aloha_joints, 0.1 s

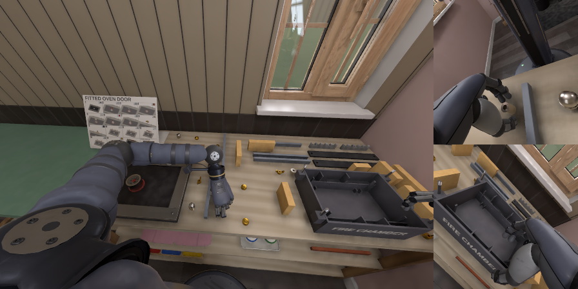R joints 53 81 -49 101 97 -61 -20, 508 -401 185, 0 0 -100, 82 57 0, 63, tips 15 8 124, 23 86 126, 6 86 125, -10 40 66, -21 39 60. L joints 60 49 -81 107 104 -77 -85, 362 149 21, 0 0 -100, 73 68 0, 34, tips 15 -22 125, 24 -71 125, 6 -72 126, -10 -40 66, -21 -39 59. Torso joints 660. Base. Head 26 42. Camera 125 37 598, 67 33 -67, 44 -90 0
[1.039, 0.850, -1.412, 1.870, 1.813, -1.350, -1.491, 0.36, 0.015, -0.022, 0.125, 0.024, -0.071, 0.125, 0.006, -0.072, 0.126, -0.010, -0.040, 0.066, -0.021, -0.039, 0.059, 0.932, 1.412, -0.851, 1.763, 1.698, -1.063, -0.343, 0.66, 0.015, 0.008, 0.124, 0.023, 0.086, 0.126, 0.006, 0.086, 0.125, -0.010, 0.040, 0.066, -0.021, 0.039, 0.060, 0.660, 0.000, 0.000, 0.000, 0.456, 0.735]

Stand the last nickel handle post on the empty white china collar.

[1.040, 0.851, -1.412, 1.871, 1.812, -1.350, -1.491, 0.28, 0.015, -0.028, 0.125, 0.024, -0.066, 0.125, 0.006, -0.066, 0.125, -0.010, -0.040, 0.066, -0.022, -0.039, 0.060, 0.932, 1.412, -0.851, 1.763, 1.698, -1.063, -0.343, 0.66, 0.015, 0.007, 0.124, 0.023, 0.086, 0.126, 0.006, 0.086, 0.125, -0.010, 0.040, 0.066, -0.021, 0.039, 0.060, 0.660, 0.000, 0.000, 0.000, 0.456, 0.735]
